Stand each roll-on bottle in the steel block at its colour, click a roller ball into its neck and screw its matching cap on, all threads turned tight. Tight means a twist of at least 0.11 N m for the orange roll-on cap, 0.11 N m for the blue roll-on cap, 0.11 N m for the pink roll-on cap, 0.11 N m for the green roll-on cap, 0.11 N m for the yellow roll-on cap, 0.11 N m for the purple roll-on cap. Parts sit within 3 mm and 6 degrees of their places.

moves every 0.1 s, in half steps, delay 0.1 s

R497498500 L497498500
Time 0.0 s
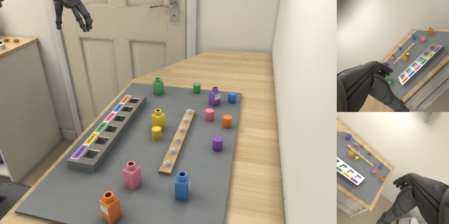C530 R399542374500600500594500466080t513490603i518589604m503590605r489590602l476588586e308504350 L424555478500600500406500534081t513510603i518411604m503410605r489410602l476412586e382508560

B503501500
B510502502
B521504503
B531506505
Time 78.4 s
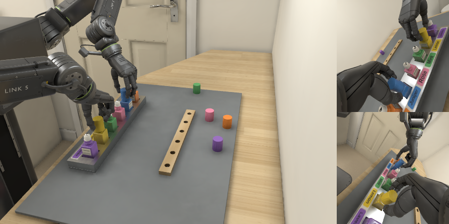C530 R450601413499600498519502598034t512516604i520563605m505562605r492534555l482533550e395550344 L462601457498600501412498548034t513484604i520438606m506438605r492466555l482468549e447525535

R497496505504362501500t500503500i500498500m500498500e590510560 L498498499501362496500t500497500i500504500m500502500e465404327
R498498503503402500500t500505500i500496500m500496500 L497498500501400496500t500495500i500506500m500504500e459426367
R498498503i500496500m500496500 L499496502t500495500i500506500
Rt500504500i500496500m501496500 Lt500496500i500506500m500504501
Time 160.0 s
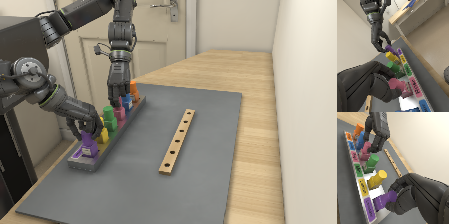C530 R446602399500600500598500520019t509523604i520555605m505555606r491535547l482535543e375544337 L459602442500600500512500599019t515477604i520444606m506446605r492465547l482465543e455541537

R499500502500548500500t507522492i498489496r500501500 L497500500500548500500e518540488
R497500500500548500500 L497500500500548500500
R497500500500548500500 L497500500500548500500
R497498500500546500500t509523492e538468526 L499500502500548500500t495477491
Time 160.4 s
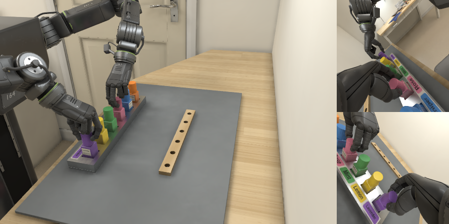C530 R446602399500600501600500492018t508523604i520554605m505554606r491536547l482535543e380542339 L459602442500600500538500593019t516477604i520444606m505446605r492464547l482465543e457547535

R497498500500498500500e500500500 L497498500500498500500
hold
R497498500t511523492 L496498502
hold
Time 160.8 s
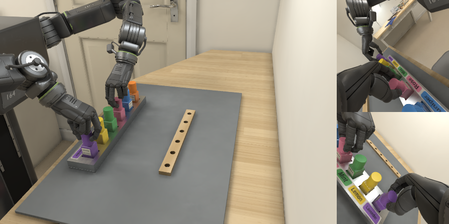C530 R446602399500600501600500492018t509523604i520555605m505554606r491536547l482535543e379541339 L459602442500600500537500593019t514477604i520445606m505446605r492464547l482465543e457547535

hold
hold
R498498503500512500500
R498498503497524500500
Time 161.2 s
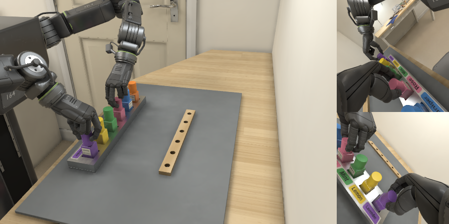C530 R446602399500600501600500492018t510523604i520555605m505553606r491536547l482535543e380541339 L459602442500600500537500593019t514477604i520445606m505446605r492464547l482465543e457547535

R498498503497534500500t510523492i498488496 Lt495477491
R498498503498536499500
R498498503500538500500
R498498503500536500500e532474525
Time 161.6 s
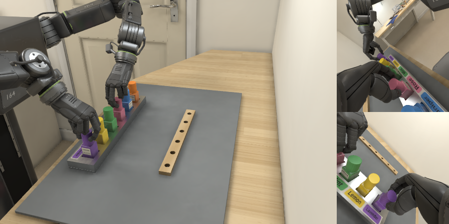C530 R446602399500600500596500473018t509524604i520555605m505553605r491536547l482535543e384539342 L459602442500600500537500593019t513477604i520445606m505446605r492464547l482465543e457547535

R498500503500530500500t512523492i497487496e526468526
R498498503500522500500
R499498502500494500500e496508495 L499498502500500500500
Ri498485495m500495498
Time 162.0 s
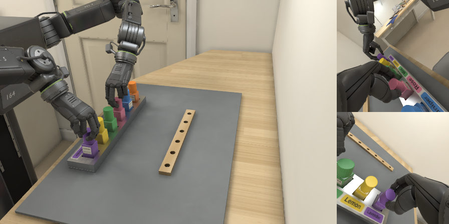C530 R446602399500600500592500462015t512525604i519556605m505548604r491536547l482535543e387536345 L459602442500600500537500593019t513477604i520444606m505446606r492464547l482465543e457547535

hold
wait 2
Rt505513496i498490497m500498499 Lt497486496i500508498m500507498
R499500502500498500500t501502500i500498500m500499500 L499500502500498500500t499498500i500501500m500501500
R499500502500496500500t500499500i500501500m500501500 L498500503500496500500t500501500i500499500m500499500
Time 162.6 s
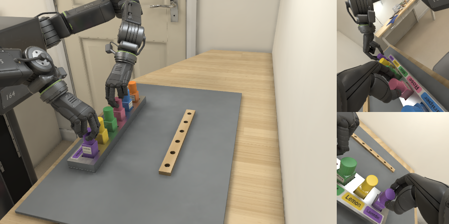C530 R446602399500600500594500467015t513524604i520557605m505548604r491536547l482535543e386538343 L459602442500600500536500593020t513477604i520444606m505445606r492464547l482465543e457547535

R498498503500494500500t500499500i500501500m500502500 L498498503500494500500t500501500i499498500m500498500
R498488503t501498500i500502500m500503500 L498488503t499501500i499498500m500498500
R499472502498494499500t501498500i500502500m500503500 L498472503500496500500t499502500i500498500m500498500
R498448496500482497500t501493500i500507500m500512501r500499502l500499502 L499446509498486499500t499506499i500494499m500493499r500500501l500501502
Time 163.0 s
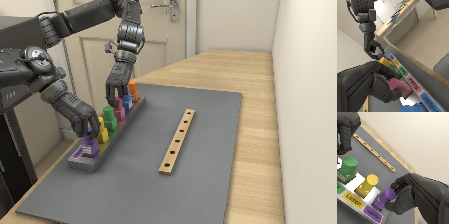C530 R446601399500600500595500470020t513522604i520559606m504551604r491536547l482535543e385537343 L459601442500600500534500594025t513480605i519442606m505443606r492464547l482465543e457546536

R492432487500468500500t500493500m500515501r500498503 L501426520500474500500r500503503l500502503
R482428466500454500500i500503500m501510501r501497504l501498504 L508420547500458500500t500504500r500502505l500502505e457452555
R476432444500446500500i500499499r500499504l500500503 L515424576500448500500i500499500r500501503
R469446422500440500500r500500504l500500503 L523440606500440500500r500500502
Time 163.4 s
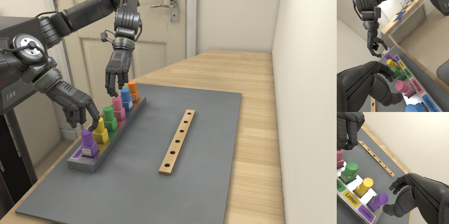C530 R444590395500600500599500488036t513515604i520565606m505564605r492534551l482533546e371540338 L460590447500600500518500598036t512485604i520436605m505436605r492466551l482467547e451539544

R464460412500438500500i500499500l500500502 L527458629500434500500r500500502l501500501
R466476416500442500500 L531476644500430500500l501500501e409524620
R471488426500452500500r500500502 L532488649502430501500r500500502l501500501e407542613
R479500449498466499500l500500501 L531494644502432501500r500500502l500500501e411556599
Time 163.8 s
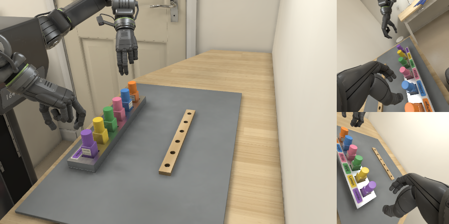C530 R439584381500600501598500522036t513515604i520563605m505564605r492534554l482534549e354553333 L465583468500600499480501598037t513485604i520436605m505436605r492466553l482467549e436542564

R487508469498480499500r500500501 L528500634502438501500l500500501e420564580
R493508485498490499500 L525504615503446500500
L521508593503456500500
Rl501499500 L513512562503470500500
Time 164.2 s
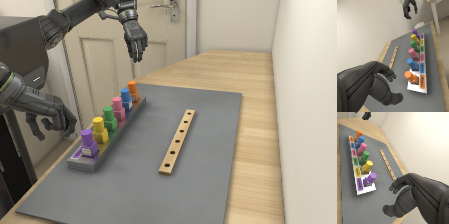C530 R437585376501600500594499533036t513515604i520563605m505564605r492534556l481534550e351557333 L470583489500600499447501585037t513485604i519436605m505436605r492466555l482467550e424552576

L508514537503482500500
L502512518
hold
hold
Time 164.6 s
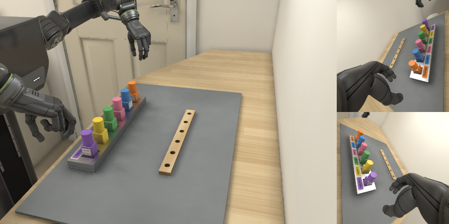C530 R437585376501600500594499534036t513515604i520563605m505564605r492534556l482533550e351557333 L471585496500600500439500579037t513485604i519436605m505436605r492466555l482467550e421556578

Rl500500501
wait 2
R502498514500494500500t500498500i500502500m500502500
R509496528502486501500
R520492555502476501500i500502500
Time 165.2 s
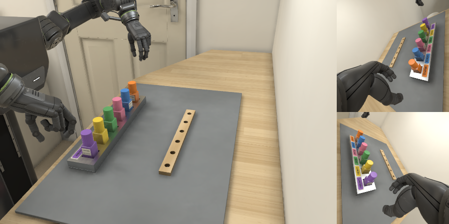C530 R437585377501600500594499535038t513514604i520564605m506565605r492534556l482533550e352556333 L471585496500600500439500579037t513485604i520436605m505436605r492466555l482467550e421556578

R529490577500466500500e566446510
R531496588500462500500e576444514
R531508585500462500500e573452514
R526534572500462500500e567472512
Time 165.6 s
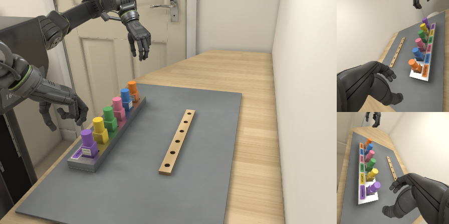C530 R442584389500600500585500552040t513513604i520566605m506566605r492534556l482533550e363547335 L471585496500600500439500579037t513485604i520436605m505436605r492466555l482467550e421556578

R520558555501460498500e559494510
R513578538501462498500e547508506
R506582523503464500500e536522501
R502568511501474498500
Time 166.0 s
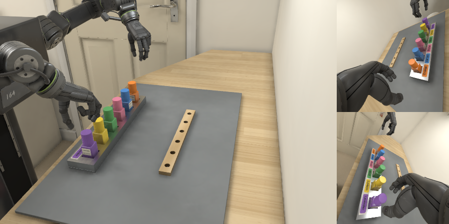C530 R446594398500600500572500569040t513513604i520566605m506566605r492534556l482533550e372547336 L471585496500600500439500579037t513485604i519436605m505436605r492466555l482467550e421556578

R499548504501482498500
R499526502
R497510500500496500500
R497502500
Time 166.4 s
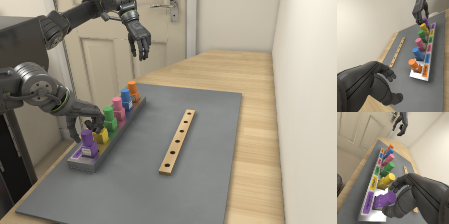C530 R446602399500600500564500577040t513513604i520566605m506566605r492534556l482533550e374550336 L471585496500600500439500579037t513485604i519436605m505436605r492466555l482467550e421556578

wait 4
R498498499
hold
hold
R497500498500498500500t500502500i500499500m500499500
R497500498500496500500t500507499i500496499m500497499r500500499l500500499
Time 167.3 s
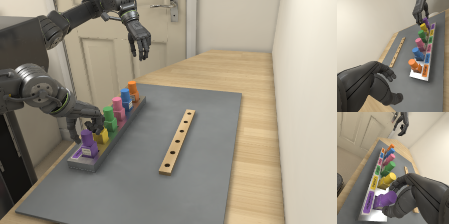C530 R446602399500600500564500577040t513513604i520565605m506566605r492534556l482533550e374550336 L471585496500600500439500579037t513485604i519436605m505436605r492466555l482467550e421556578

R498500499500498500500t500502500i500498500m500498500r500500499
Rt500504500i500495500m500495500r500499500
Rt500503500r500500501
R497498500i500495500m500495500l500500501
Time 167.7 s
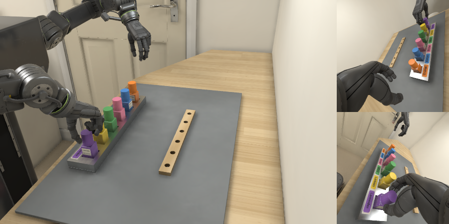C530 R446602399500600500563500577030t513518604i520560605m505561605r492533555l482533549e374550335 L471585496500600500439500579037t513485604i519436605m505436605r492466555l482467550e421556578

Rt500503500i500495500m500495500
Rt500503500i500495500m500495500
Rt500503500i500495500m500495500
Rt500499500i499500500m500495500
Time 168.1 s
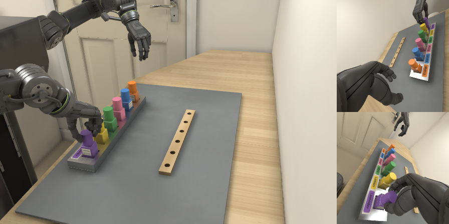C530 R446602399500600500563500577023t513520604i520556606m505556605r492534556l482533550e374550335 L471585496500600500439500579037t513485604i520436605m505436605r492466555l482467550e421556578

R498500499500508500500t500505499i499497499m500498499r500500499l501500499
R497500500500522500500t501515496i499493498m499495497r500500497l501500498
R497500500500536500500t502524493i499489497m499491496
R497500500501544498500t502523492i499489496m499490496r500500497l501500498
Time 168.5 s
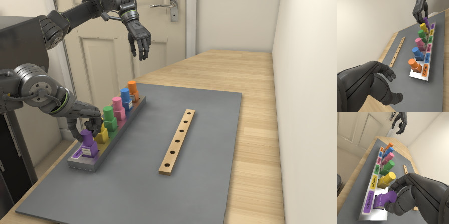C530 R446602399500600500571500571020t512522604i520555605m505555605r492534554l482533549e373549335 L471585496500600500439500579037t513485604i520436605m505436605r492466555l482467550e421556578

R498498499501546498500t503522493i498487496m500489496l501500498
R498498499500546497500t505522493r500500498e497482505
R498498499498548499500m500488495r500500498l500500498
R498498499500548500500t508522492r500500498l500500498
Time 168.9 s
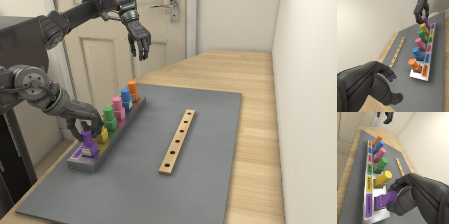C530 R446602399500600500587500550019t508523604i520554605m505555605r492534551l483533546e372547336 L471585496500600500439500579037t513485604i520436605m505436605r492466555l482467550e421556578

R497500500500548500500
R497500500500548500500t511522492r500500498l500500498
R498500499500542500500
R498498499500532500500
